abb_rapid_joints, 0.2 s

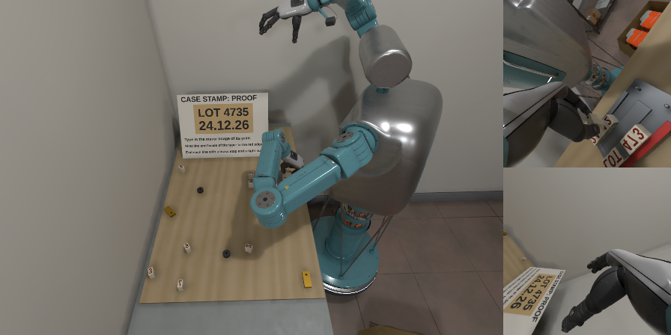R joints 146 3 -74 77 -98 90 -142, 443 67 584, 44 -12 -89, 76 58 29, 96, tips 15 -12 123, 21 106 124, 4 106 125. L joints 60 66 -62 137 100 -78 -88, 291 189 108, 28 -14 -95, 83 54 16, 10, tips 15 -28 125, 16 -63 126, 7 -44 67. Torso joints 277. Base. Camera -25 899 925, 40 -57 -72, -82 -57 -1
T_ROB_R: MoveAbsJ [146.3,3.4,-73.6,77.3,-97.7,89.6,-141.6], vmax, fine, tool0;
T_ROB_R: g_MoveTo 96.0;
T_ROB_R: Set_thumb [15.0,-12.0,123.1];
T_ROB_R: Set_index [21.2,105.7,124.2];
T_ROB_R: Set_middle [4.0,106.3,125.3];
T_ROB_L: MoveAbsJ [59.7,65.8,-61.5,137.5,99.9,-78.0,-87.6], vmax, fine, tool0;
T_ROB_L: g_MoveTo 10.2;
T_ROB_L: Set_thumb [14.8,-28.0,124.6];
T_ROB_L: Set_index [15.5,-62.7,125.5];
T_ROB_L: Set_middle [6.7,-43.8,67.0];
Set_torso [277.5];
Set_base [0.0,0.0,0.0];

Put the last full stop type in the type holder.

T_ROB_R: MoveAbsJ [146.3,3.4,-73.7,77.3,-97.7,89.6,-141.7], vmax, fine, tool0;
T_ROB_L: MoveAbsJ [56.0,71.2,-62.1,139.4,97.4,-74.2,-89.3], vmax, fine, tool0;
T_ROB_L: g_MoveTo 0.0;
T_ROB_L: Set_thumb [15.9,-35.4,122.5];
T_ROB_L: Set_index [16.4,-56.1,123.8];
T_ROB_L: Set_middle [6.6,-43.7,66.8];
Set_base [0.1,0.0,0.0];
